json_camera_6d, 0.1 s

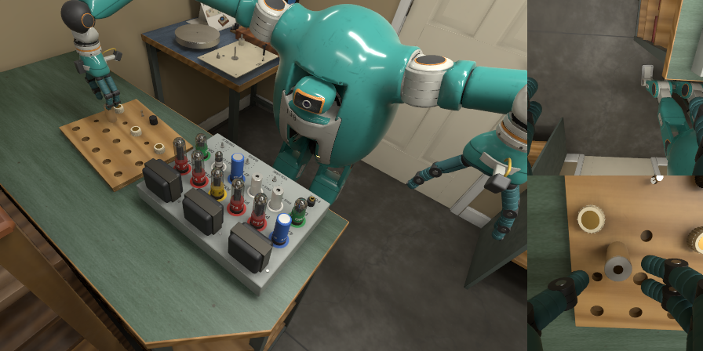R -477 -229 906, -11 68 73, 79 50 -36, 45, tips 0 -32 145, 12 31 147, -12 31 147. L 333 50 521, -11 68 73, -79 -50 35, 126, tips 0 75 145, 12 -74 147, -12 -74 147. Base. Camera 650, 11 -68 -73
{"right": {"position": [-0.477, -0.229, 0.906], "rotation": [0.609, -0.535, 0.586, 0.786, 0.504, -0.357], "gripper": 0.045, "thumb": [0.000, -0.032, 0.145], "index": [0.012, 0.031, 0.147], "middle": [-0.012, 0.031, 0.147]}, "left": {"position": [0.333, 0.050, 0.521], "rotation": [-0.606, 0.536, -0.587, -0.788, -0.505, 0.353], "gripper": 0.126, "thumb": [0.000, 0.075, 0.145], "index": [0.012, -0.074, 0.147], "middle": [-0.012, -0.074, 0.147]}, "base": [0.000, 0.000, 0.000]}

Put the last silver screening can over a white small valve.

{"right": {"position": [-0.477, -0.225, 0.910], "rotation": [0.609, -0.534, 0.587, 0.786, 0.505, -0.356], "gripper": 0.040, "thumb": [0.000, -0.028, 0.145], "index": [0.012, 0.026, 0.147], "middle": [-0.012, 0.027, 0.147]}, "left": {"position": [0.333, 0.050, 0.521], "rotation": [-0.607, 0.537, -0.587, -0.788, -0.505, 0.353], "gripper": 0.126, "thumb": [0.000, 0.075, 0.145], "index": [0.012, -0.074, 0.147], "middle": [-0.012, -0.074, 0.147]}, "base": [0.000, 0.000, 0.000]}
